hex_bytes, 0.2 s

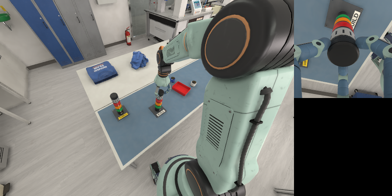R 91 502 445, 0 100 0, 43 -1 -90, 45, tips 0 -30 146, 27 15 146, -26 15 146. Base. Camera 730, 0 79 62, 100 0 0

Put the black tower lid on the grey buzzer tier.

8017FB8017F67FC7DEAD080079D81988384182078C84E820800800800
